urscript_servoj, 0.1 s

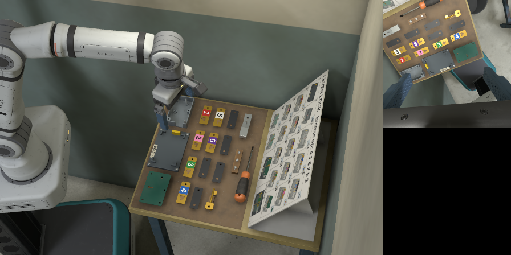R joints 8 14 83 0 83 28, 561 -70 377, 0 0 -100, -58 -81 0, 110. Torso joints 516. Base. Camera 645 -918 1544, -4 56 -83, 100 -6 -8
servoj([0.1393, 0.2490, 1.4564, -0.0003, 1.4403, 0.4844])
rq_move(0)
set_torso([0.516])
set_base([0.000, 0.000, 0.0000])

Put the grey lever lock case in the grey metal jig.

servoj([0.1388, 0.2531, 1.4526, -0.0003, 1.4411, 0.4848])
set_base([0.003, 0.000, 0.0002])
